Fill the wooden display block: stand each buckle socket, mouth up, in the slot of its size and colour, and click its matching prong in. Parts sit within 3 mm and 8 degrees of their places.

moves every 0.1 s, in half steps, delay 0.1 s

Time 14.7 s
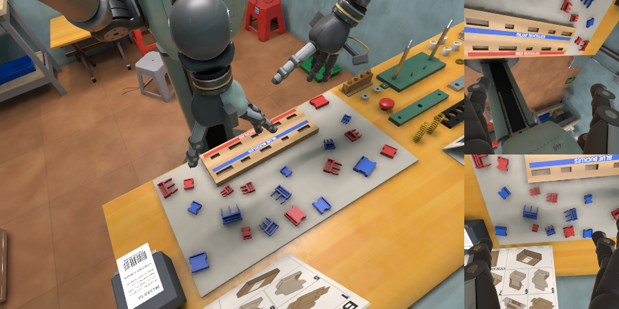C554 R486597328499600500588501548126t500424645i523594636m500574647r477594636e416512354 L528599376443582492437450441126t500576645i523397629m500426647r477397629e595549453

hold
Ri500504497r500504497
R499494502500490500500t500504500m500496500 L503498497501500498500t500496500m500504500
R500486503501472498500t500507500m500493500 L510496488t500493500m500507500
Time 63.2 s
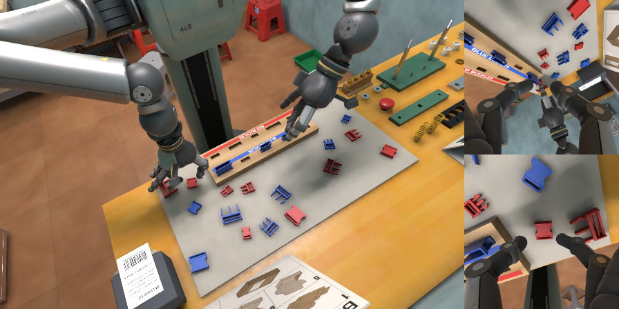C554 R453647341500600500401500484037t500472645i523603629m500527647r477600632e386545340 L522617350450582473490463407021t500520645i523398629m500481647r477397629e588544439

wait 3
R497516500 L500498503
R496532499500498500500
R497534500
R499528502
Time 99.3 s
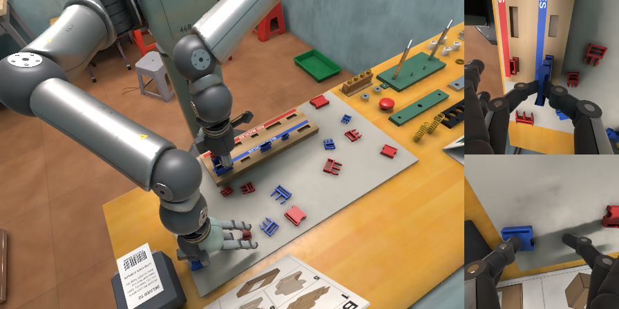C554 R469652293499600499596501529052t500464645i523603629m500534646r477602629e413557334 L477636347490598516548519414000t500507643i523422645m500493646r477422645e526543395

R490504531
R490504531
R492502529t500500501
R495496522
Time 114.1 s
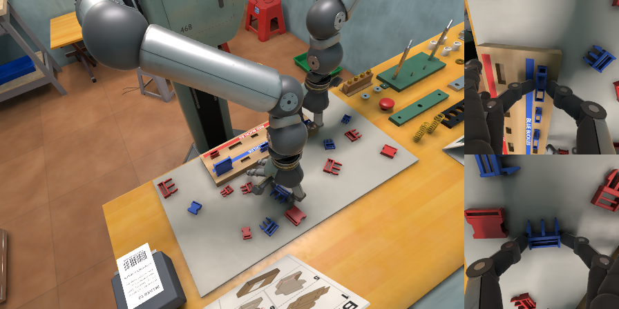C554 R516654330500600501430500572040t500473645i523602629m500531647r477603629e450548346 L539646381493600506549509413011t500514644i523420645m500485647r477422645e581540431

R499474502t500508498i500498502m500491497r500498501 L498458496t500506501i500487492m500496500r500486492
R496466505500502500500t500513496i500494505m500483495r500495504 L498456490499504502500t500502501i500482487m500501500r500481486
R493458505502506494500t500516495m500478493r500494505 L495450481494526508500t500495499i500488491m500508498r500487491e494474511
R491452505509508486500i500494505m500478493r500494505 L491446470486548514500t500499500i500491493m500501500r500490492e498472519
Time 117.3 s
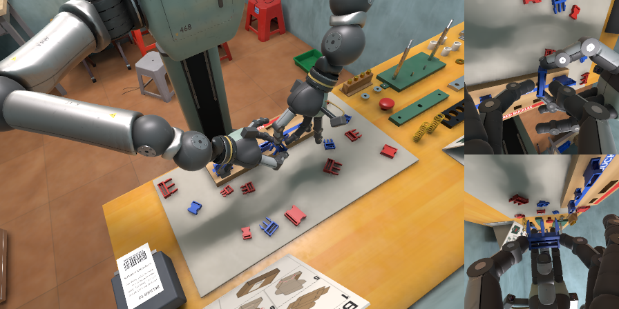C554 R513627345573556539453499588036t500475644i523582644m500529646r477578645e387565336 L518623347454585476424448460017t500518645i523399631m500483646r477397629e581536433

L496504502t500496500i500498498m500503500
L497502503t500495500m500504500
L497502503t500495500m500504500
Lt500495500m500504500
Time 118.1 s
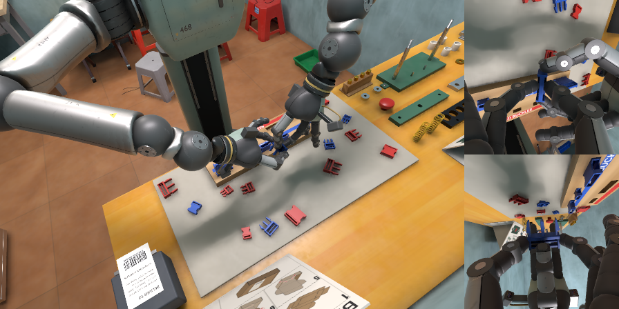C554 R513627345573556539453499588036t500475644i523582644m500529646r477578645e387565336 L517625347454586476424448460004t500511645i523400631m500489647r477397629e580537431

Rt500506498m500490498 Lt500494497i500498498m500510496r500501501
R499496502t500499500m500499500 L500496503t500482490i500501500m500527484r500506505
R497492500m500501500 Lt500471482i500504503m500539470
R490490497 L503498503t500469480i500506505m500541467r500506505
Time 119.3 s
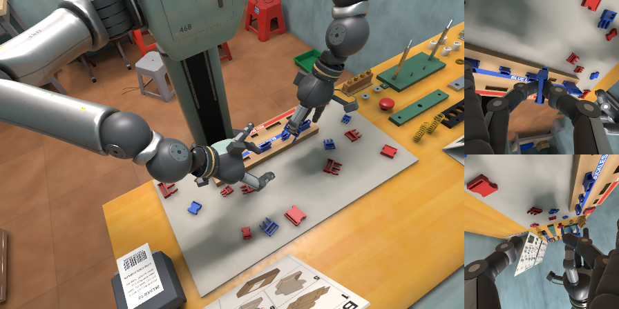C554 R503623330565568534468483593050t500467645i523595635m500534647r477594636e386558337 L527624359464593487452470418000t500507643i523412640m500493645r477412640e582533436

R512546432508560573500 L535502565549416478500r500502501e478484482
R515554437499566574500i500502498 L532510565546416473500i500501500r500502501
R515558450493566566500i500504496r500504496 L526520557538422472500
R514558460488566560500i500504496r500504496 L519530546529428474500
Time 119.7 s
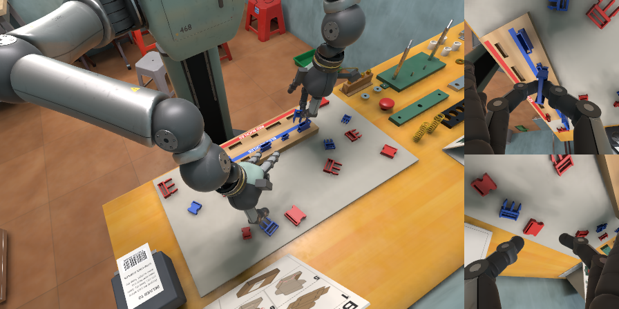C554 R504633314533592518523473594045t500468645i523599632m500530647r477599632e413549335 L535625373481598506510508401000t500507643i523413641m500493645r477418643e578530434

R511558470486560548500 L513538534519446480500i500504502
R508552484488548534500r500504496 L508540522509474489500i500505503r500501500
R502538494489530520500 L501530511
R500516500494514508500
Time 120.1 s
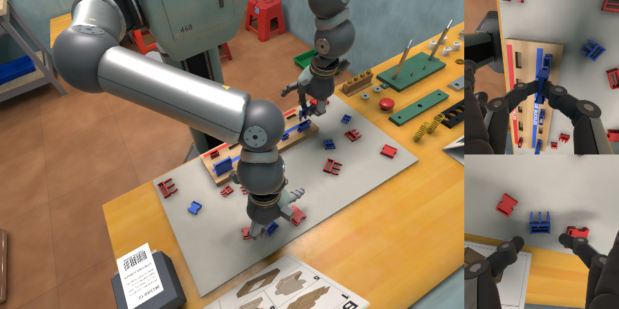C554 R506645306504600503566496575044t500468645i523599632m500530647r477598633e440553340 L538633381491598516548519414000t500507643i523416642m500493645r477420644e578533430

L496500502i500502501m500541467r500502501
R497500503r500504496
L499498502
hold
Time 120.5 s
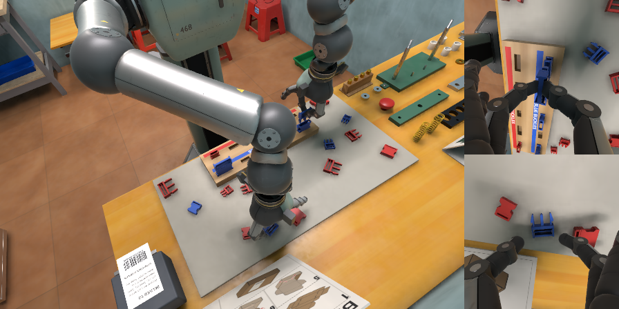C554 R506648306500600500571500571044t500468645i523599632m500530647r477598633e443554341 L538634381491598516548519414000t500507643i523419644m500493645r477421645e578534430

hold
Rr500504496
L499496502
hold
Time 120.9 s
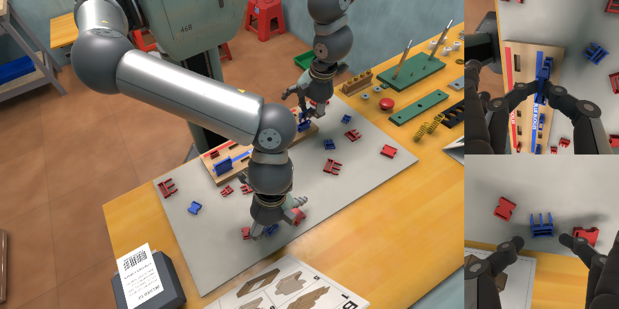C554 R506648306500600500570500571044t500468645i523599632m500530647r477598633e443554341 L538634381491598516548519414000t500507643i523419644m500493645r477422645e578534430

hold
Rr500504496
L499500502t500474484
R497508503500498500500 L499502502
R495520503 L499506502500498500500
R495526503 L499512502
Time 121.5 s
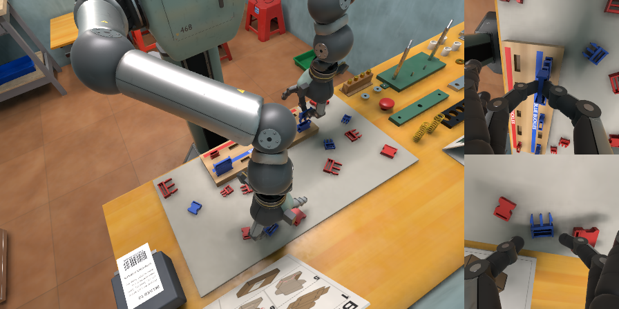C554 R506648306500600500570500571044t500468645i523599632m500530647r477597634e443555341 L538635381491598516548519414000t500507643i523419644m500493645r477422645e578534430

R497524503r500504496 L499516502
R499520502 L499516502
R499514502 L497512503
R497506503 L497506503
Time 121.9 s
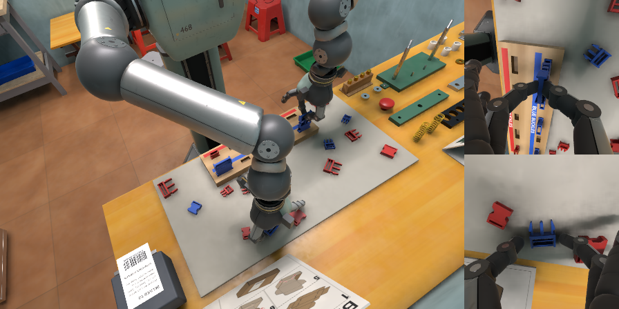C554 R506654306500600500570500572044t500468645i523599632m500530647r477597634e443558341 L539638381491598516549519415000t500507643i523419644m500493645r477422645e578536429

Rr500504497
hold
hold
Rr500504496
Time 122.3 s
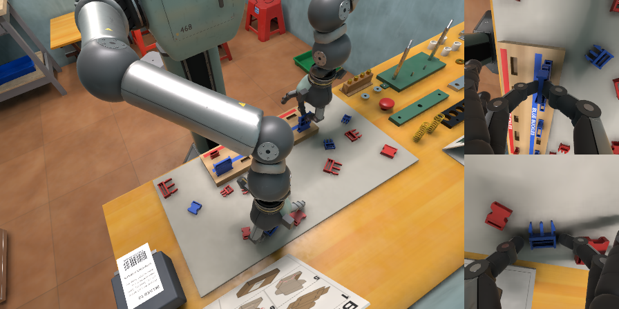C554 R506654306500600500570500572044t500468645i523599632m500530646r477598633e443558340 L538639381491598516549519415000t500507643i523419644m500493645r477422645e579537429

hold
Rr500504497 L497498500
Rt500501500m500501500
hold
Rr500501499
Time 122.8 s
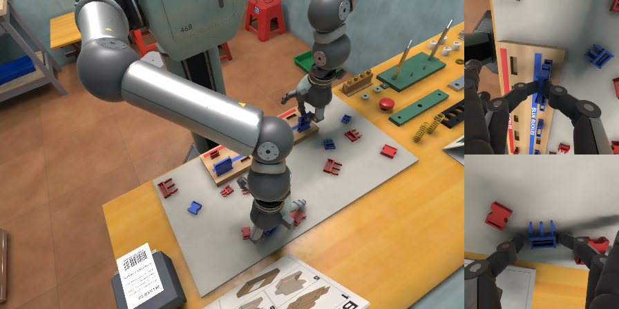C554 R506654306500600500570500572044t500468645i523599632m500530646r477601630e443558340 L538639381491598516549519415000t500507643i523419644m500493645r477422645e578537429

Rt500501501m500501501
Rt500502501i500503497m500499501 L499500502
R497502503502498501500t500505500m500496500 L499506502
R497500503t500505500m500495500 L499512502e498504493
Rt500506500 L500516500m500542466e496504492
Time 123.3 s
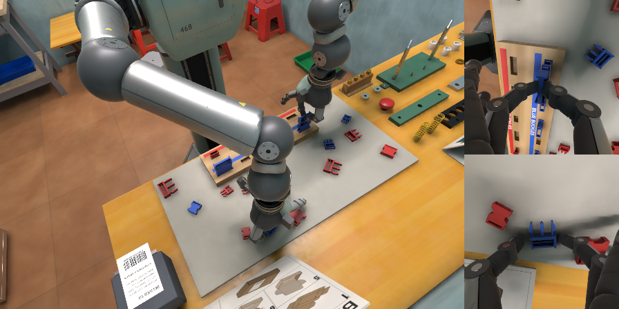C554 R506654306500600500569500572044t500469645i523599633m500530647r477602629e444558341 L538639381491598516549519415000t500507643i523419644m500493645r477422645e579537429

Rt500506500i500504496m500495500 L499516502
Rt500506500m500495500 L497516503
Rt500502499m500498500 L497514503
R500500503t500508497i500503497m500490497r500498502 L497520503
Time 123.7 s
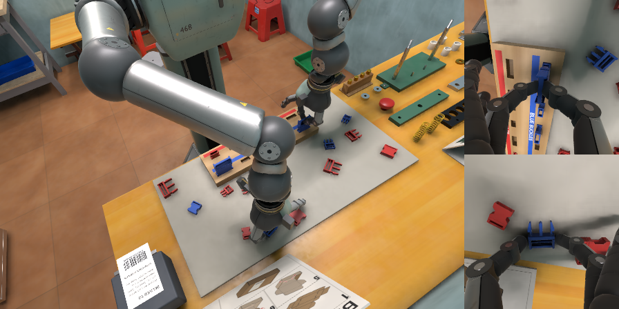C554 R505654306499600500569500572034t500472646i523598633m500524647r477602629e444558341 L538642381491598516549519415000t500507643i523419644m500493645r477422645e578538428

R502498501t500514496i500499500m500482494r500494505 L497524503t500473482m500541468
R500492500t500516495i500497503m500477492
R497486500i500496503m500478492r500494505 L497520503
R498480499i500496503r500494505 L497512503
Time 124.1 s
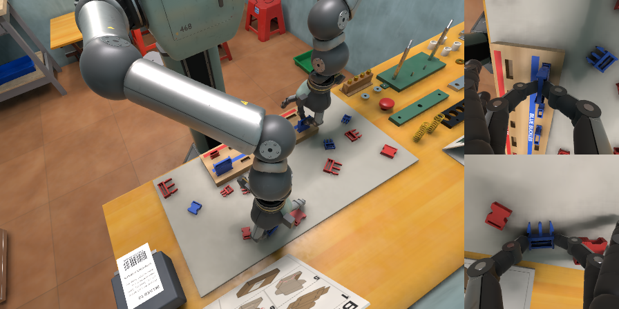C554 R506654306500600500569500572029t500475645i523595636m500522646r477598633e445558341 L538643381491598516549518415000t500506643i523419644m500492645r477422645e578539427

R498474499i500496503r500494505 L497502503
R500474500i500495503r500493505 L497498503
R499478502i500497502 L497494503
L497492503
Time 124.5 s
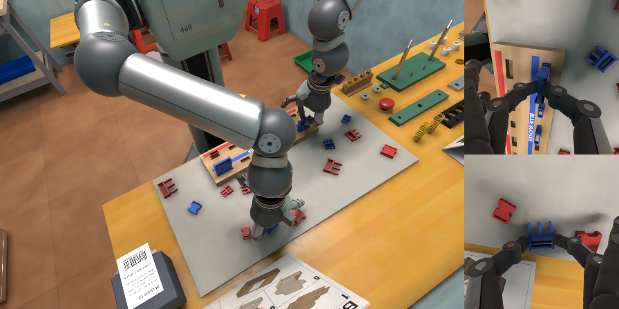C554 R506649306500600500569500572028t500475645i523590639m500522646r477592638e444556341 L538643381491598516549519415000t500506643i523419644m500493645r477422645e578539428

R497494503i500497502r500498501 L499494502
Ri500497501r500498501
Ri500498501r500497502
R497498503i500499501r500496502
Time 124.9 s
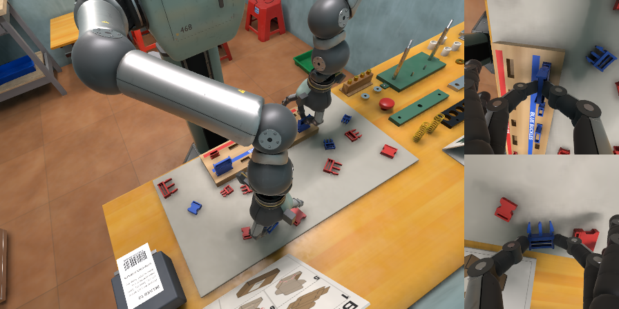C554 R506648306500600500569500572028t500475645i523586642m500522646r477587641e443555341 L538642381491598516549519415000t500506643i523419644m500493645r477422645e578538428

R497488503i500496502e506488505 L499502502
R498476506i500497501r500499501e503482505 L497506503t500479488m500533478
R498468509500492500500i500500499r500498501 Lt500493497m500512495
R498466512500482500500i500499500 L499502502t500501500m500500501
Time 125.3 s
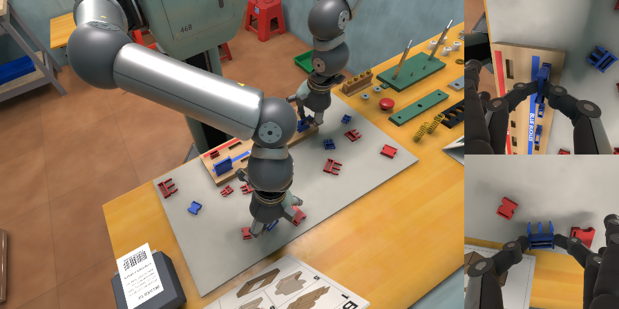C554 R506645306500600500569500573028t500475645i523583643m500522646r477585642e443552341 L538643381491598516549519415000t500506643i523419644m500493645r477422645e578539428

R498462519502474494500i500496502r500501499 Lm500499500
R498460524504468488500i500494503r500500499 Lt500501500
R496462530507464482500r500499500 L496498502t500501500m500500499
R497462536508462478500 L497490503t500504500m500499499
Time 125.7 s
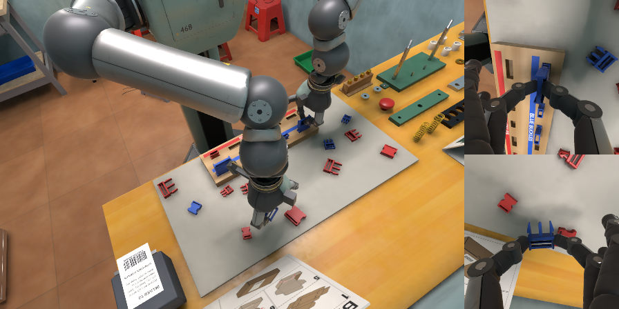C554 R506637311505600503552495585028t500475645i523580644m500522646r477583643e438547341 L539643381491598516549519415000t500508643i523419644m500490646r477422645e578539428

R497464542509462474500r500495502 L499476502t500509501i500493496m500494500r500492496
R499466546510462469500 L500462500t500512501i500487492m500493500r500486492
R499472548508460465500 L499454494499502502500t500510502i500486492r500481488
R499474548506460464500 L497452485497510503500t500504501i500487491m500498500r500484489
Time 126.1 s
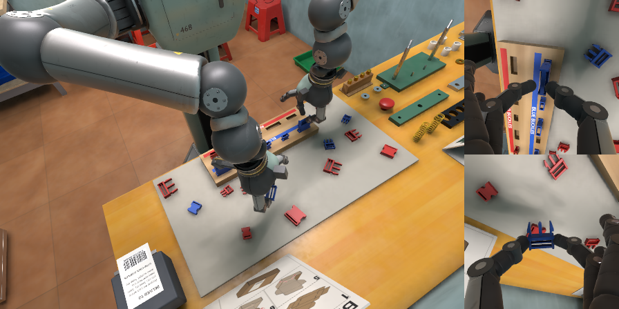C554 R506630320523596513523482596028t500475645i523578645m500522646r477579644e422544338 L538637381491598516549519415014t500516644i523412640m500484646r477413641e578536429

R501478550506462461500 L493446471487536513500t500501501i500489492r500488491e493470512
R502482551503464458500 L487442459475564524500e501472524
R502486551501466457500 L480442448463580529500i500495496r500496497e510482532
R505490551498466458500 L475444439454586532500i500498498
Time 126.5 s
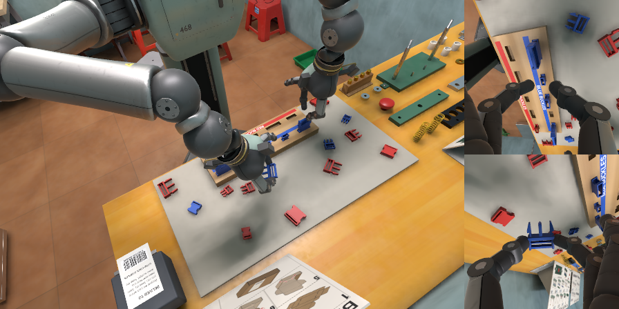C554 R507626331545586525488478597028t500475645i523578645m500522646r477578645e405548336 L536625373482598508516510402018t500519645i523399631m500483646r477399631e578530433

R508494548496468458500 L469452434446588528500m500500501r500499499
R510498544496472458500 L466462428440588523500
R511502537495476462500e467536502 L462480433436584518500
R513508531493478464500e479534501 L460494439436578512500
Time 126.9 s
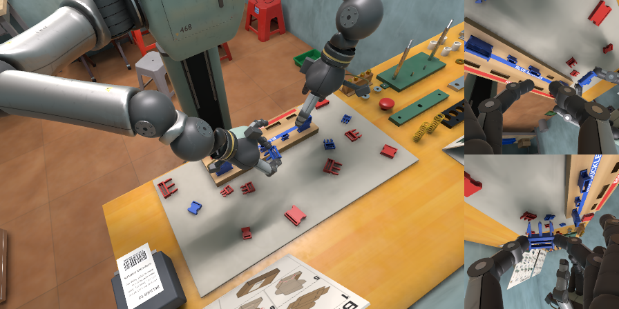C554 R509624341562570535461489592028t500475645i523578645m500522646r477578645e392557336 L529616357462591486455468417018t500519645i523398629m500483647r477398630e581531439

R515510525494484469500 L463512454444562506500
R513510519498492477500 L470522470458546502500
R508506512500496487500 L480518486477526499500
hold
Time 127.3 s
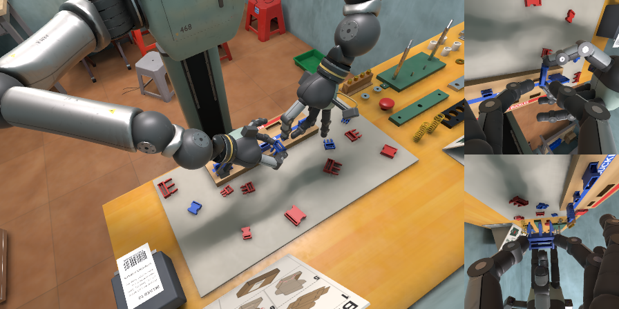C554 R513627345571558540451500587028t500475645i523578645m500522646r477578645e388564336 L522618348450582473429443459018t500519645i523398629m500483647r477398629e584536438

L497500503
hold
hold
hold
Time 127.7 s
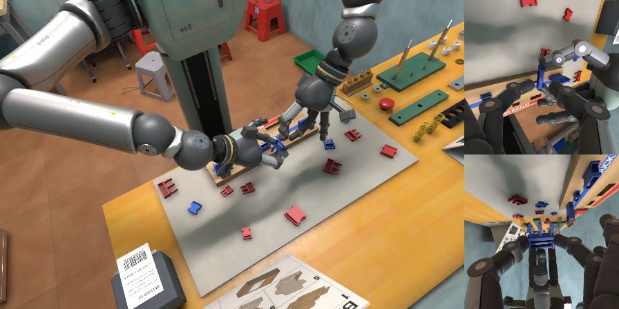C554 R513627346572557540451501587028t500475645i523578645m500522646r477578645e388565336 L521619348450582473428443461018t500519645i523398629m500483647r477398629e584537437

L500500503
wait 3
L491510498501502496500
L484520495502504491500
L483520496502502491500
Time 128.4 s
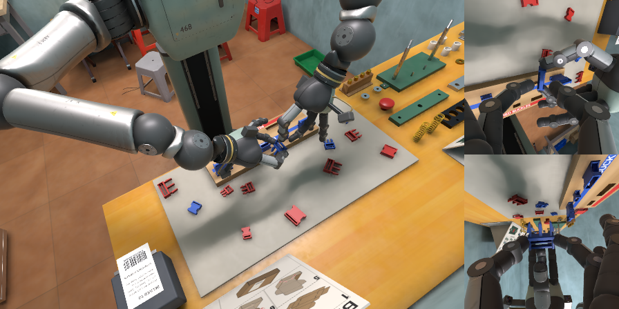C554 R513627346571557540451501587028t500475645i523578645m500522646r477578645e388565336 L521620347451583474427445461018t500519645i523398629m500483647r477398629e584537436

L485516496
L491512498500500500500e491502485
L494508501t500498500m500503500
L499502502t500495500m500506500
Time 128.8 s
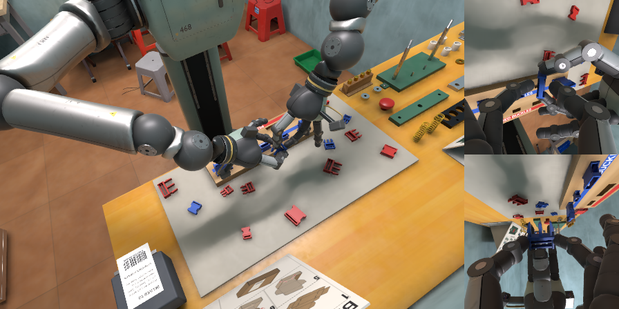C554 R513627345572557540451501587028t500475645i523578645m500522646r477578645e388565336 L518624346453585475425447461018t500519645i523398629m500483647r477398629e581537432

L499502502
Lt500495500m500506500
Lt500495500m500506500
Lt500495500m500506500
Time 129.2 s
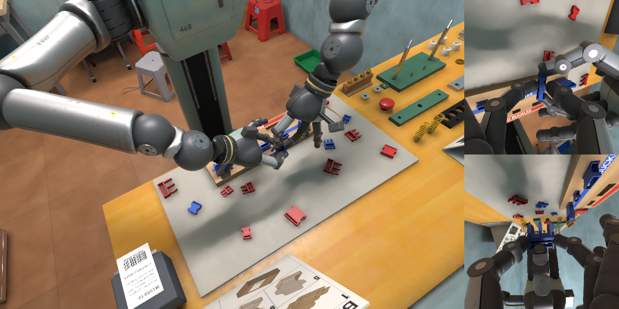C554 R513627345572557540451501587028t500475645i523578645m500522646r477578645e388565336 L518625346453585475425447461007t500514645i523398629m500489647r477398629e581537431

Lt500495500m500506499
Lt500499500m500503499
Rt500511497m500483494 Lt500488494i500503502m500520489r500503502
Rt500504499m500494498 L500496503t500477487i500506505m500536476r500506505
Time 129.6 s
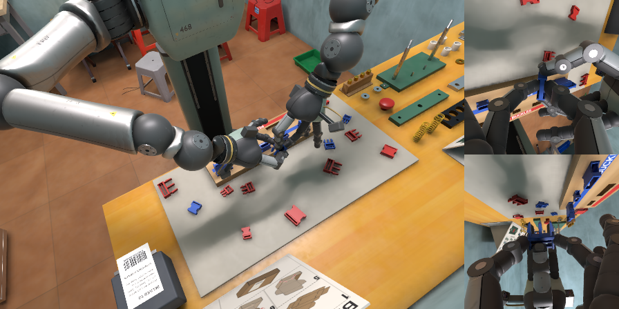C554 R513627345572557540451501587028t500475645i523578645m500522646r477578645e388565336 L518625346453585475425447461002t500511645i523398629m500491648r477398629e581537432

R499496502t500499500m500501500 Lt500470480i500506505m500545464r500506505
R493492499 L502496504i500506505m500543465r500506505
R485490496500500500500t500499500 L503498505i500506505m500543465r500506505
R479486491t500499500m500501500 L508500509t500472482i500507505r500507505
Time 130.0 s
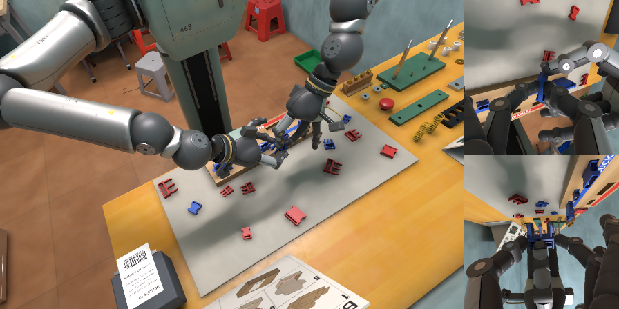C554 R512625345572557540451501587032t500474645i523578645m500524646r477578645e387564336 L518624346453585475425447461000t500508643i523404635m500494646r477405635e581537432

R472482487t500497500i500503499m500503500r500503499 L508502512502498501500t500473483i500507504r500507504
R466484485t500493500i500513493m500507500r500512494 L505500517507490501500i500507504r500507504
R458486482502502501500t500498500i500518489m500502500r500514492 L499498520516480500500i500507504r500507504
R451490478510510510500i500517489m500501500r500514492 L495496522526470500500i500507504r500507504
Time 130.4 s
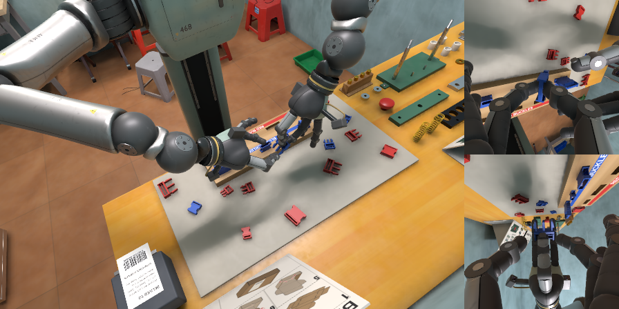C554 R505622342572557540451500587039t500470645i523585642m500527646r477584642e382563338 L519625349454585476427448455000t500508643i523413640m500494646r477413640e582537433

R446494477519520521500i500512491r500513491 L491498524531462500500i500507504r500507504
R441500478531532535500i500508494r500511492 L485498524534456497500
R439506476536544547500e488474508 L485498524536452493500i500504502r500504502
R439510476538554554500i500504496 L483498525538450492500
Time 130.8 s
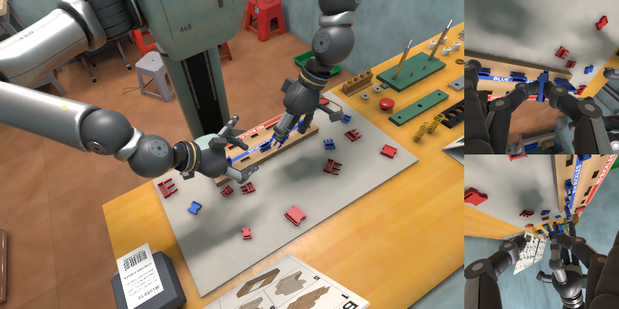C554 R493622336567564537471477593038t500471645i523599633m500527646r477599632e375562341 L517625353461591484445463425000t500508643i523420644m500494646r477420644e580535431

R438514478537562559500r500503497 L483500525536448491500
R435520478535570562500i500503497 L481504523534446487500
R438522478530574561500i500502498 L481506520533446485500e454490458
R440526479526580560500r500503497 L479508519531446484500e453492457
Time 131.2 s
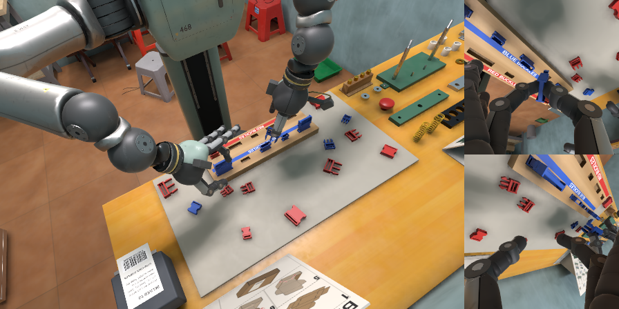C554 R479626330551581528532452582038t500471645i523599632m500527646r477600631e373557342 L513626358472596496478490403000t500508643i523421645m500494646r477421645e573533424

R443530482520584558500 L481512520530446483500e454500458
R447534483514586553500 L485516519525446482500e456506459
R450538485509588549500i500502498 L487518516524448481500
R455538486505588545500e537494486 L490520512520452482500
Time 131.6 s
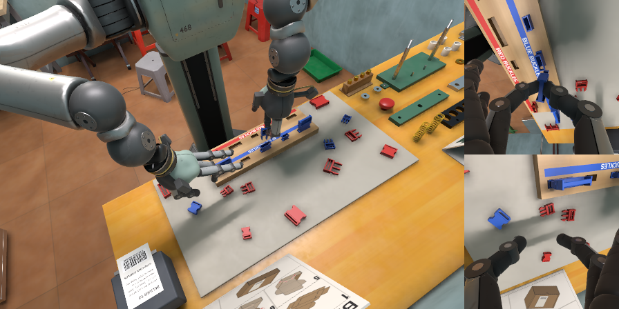C554 R466634325528595515588468536038t500471645i523598633m500527646r477600632e376554341 L510629362484598508519511402000t500508643i523421645m500494646r477421645e564533416

R460540488501586540500e543478488 L491520511515456484500
R468540492496582533500i500505495e542478490 L494520508510468488500
R477536494494576526500e543480491 L497518507505480494500
R484536497493558518500e536492491 L499516504
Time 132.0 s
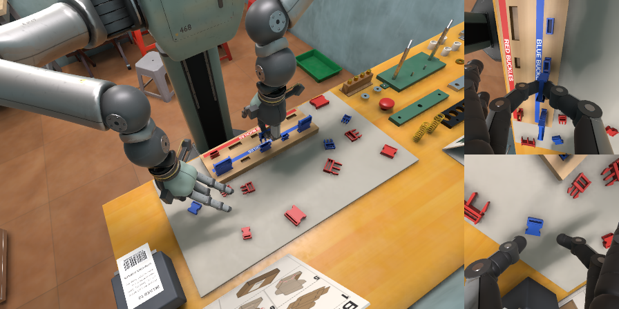C554 R457643322507600504597495475038t500471645i523597634m500527646r477600631e384551339 L508633364491598516546518413000t500508643i523421645m500494646r477421645e557536409

R493530499494538511500 L500512503500498500500
R495518503496520505500 L500508503
R497504503
R500498503500500500500
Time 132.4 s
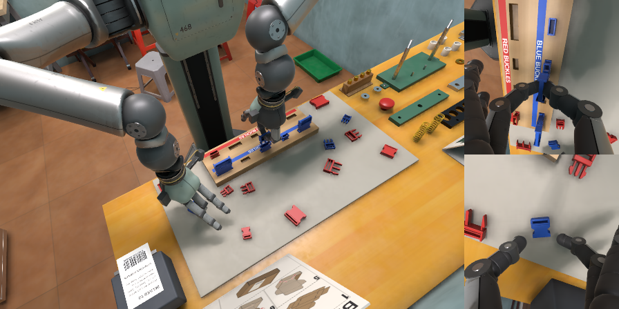C554 R455648321500600500588500452038t500471645i523598634m500527646r477600631e388551338 L508636364491598516549518415000t500508643i523421645m500494646r477421645e557537408

hold
hold
hold
hold
hold
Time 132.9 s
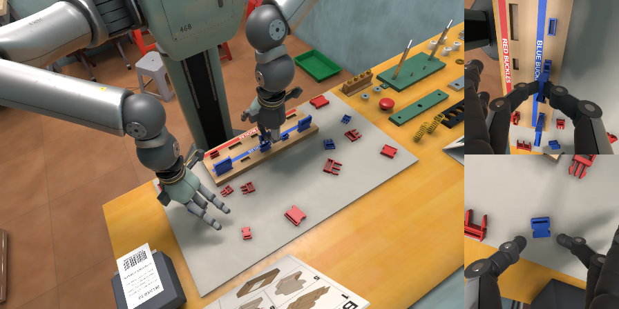C554 R455648321500600500588500452038t500471645i523598634m500527646r477600631e389551338 L508636364491598516549518414000t500508643i523421645m500494646r477421645e557537408

R502498504
L500498503
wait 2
Rt500498501m500502501
Rt500487504m500513504
Rt500474505m500530504
Rt500462501m500540500
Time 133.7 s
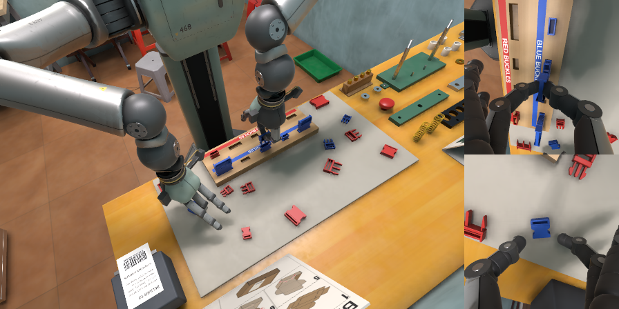C554 R455648322500600500588500452044t500469646i523598634m500530648r477600631e389551338 L507636364491598516549518414000t500508643i523421645m500494646r477421645e557537408

Rt500464497m500535496
Rt500475496
Rt500485496
Rm500503499
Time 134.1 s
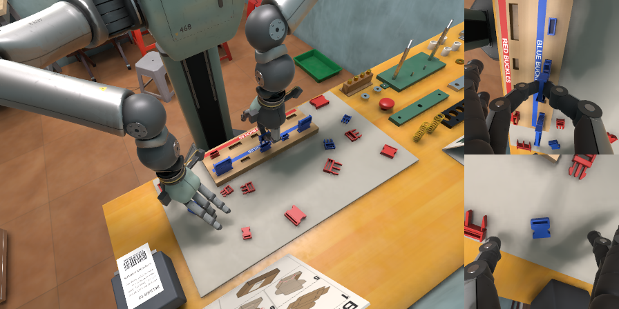C554 R455648322500600500588500452121t500431647i523598634m500571647r477600631e389551338 L508636364491598516548518414000t500508643i523421645m500494646r477421645e557537408

Lt500474483
Rt500502499m500496500r500503498 L500500503502500501500
Rt500506499m500492500 L502504504505500504500
Rt500509499m500490500 L503508505506502505500
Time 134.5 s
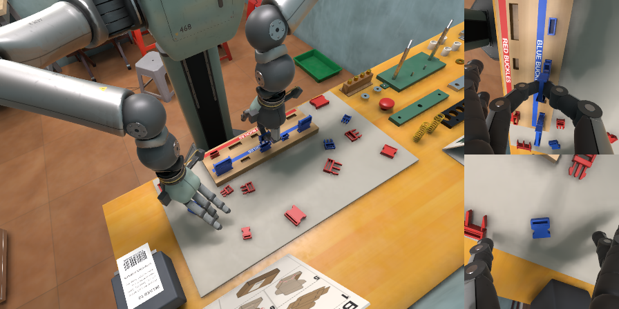C554 R455648322500600500588500452126t500426645i523598634m500573647r477601631e389551338 L507636364490598516548519415000t500508643i523421645m500494646r477421645e557538408

Rt500510500m500489500 L503510505
Rt500510500m500489500 L500512503
Rt500508500m500489500 L500514503
Rt500507500m500489500 L500510503
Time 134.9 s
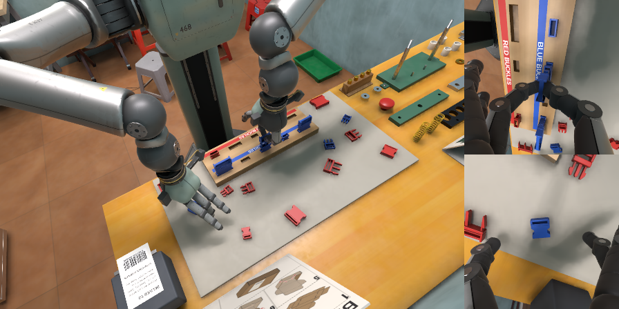C554 R455648322500600500588500452105t500437645i523598634m500560647r477602629e389551338 L508638364488597519547522415000t500508643i523421645m500494646r477421645e557539408

Rt500506500m500489500 L500504503
Rt500506500m500488497
Rt500507499m500488492
Rt500508499m500488488
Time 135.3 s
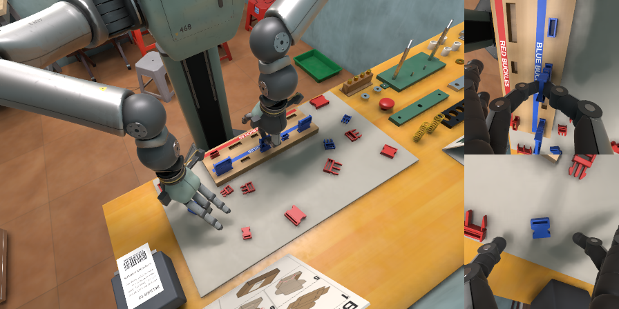C554 R455648322500600500588500452084t500444645i523598634m500546646r477603629e389551338 L508640364488597519547522415000t500508643i523421645m500494646r477421645e557541407

Rt500509499m500490487
Rt500509496m500490491
Rt500510493m500497495 L502496504
Rt500509490m500497498
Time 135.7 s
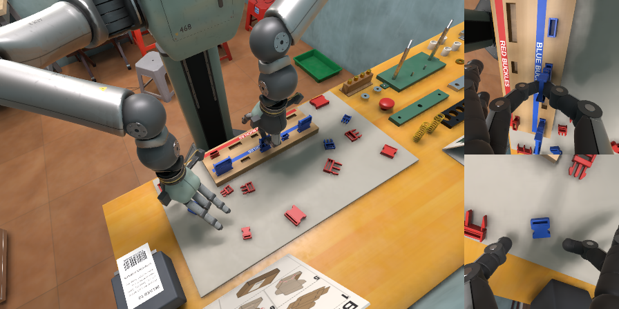C554 R455648322500600500588500452061t500453644i523598634m500531632r477603629e389551338 L508640364489597519547522415000t500508643i523421645m500494646r477421645e557541407

Rt500510487m500497499
Rt500510490m500497500
Rt500508496m500499500
Rt500499504i500504497m500495499r500498502
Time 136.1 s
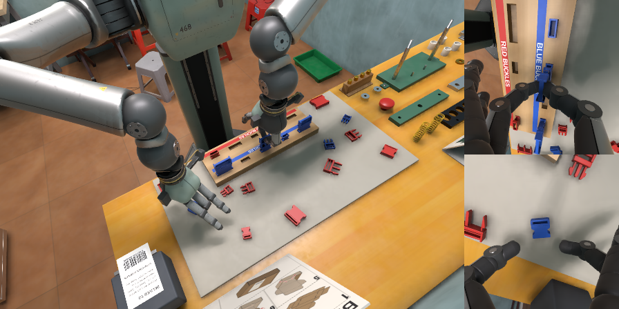C554 R455648322500600500588500452044t500466631i523598634m500528630r477603629e389551338 L508640364489597519547522415000t500508643i523421645m500494646r477421645e557540407

Rt500494504i500505496m500499500r500501500
Rt500498498
Rt500503496m500502501
Rt500505496
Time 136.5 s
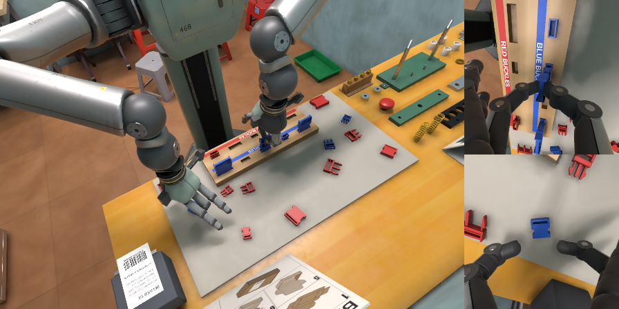C554 R455648322500600500588500452042t500466631i523601630m500526630r477603629e389551338 L508640364489597519547522415000t500508643i523421645m500494646r477421645e557540407

Rm500501500
Rt500503500
Rt500502500
L500500503
R500508503t500501500 L500504503
R499518504 L500510503t500474484i500501500m500543464r500501500
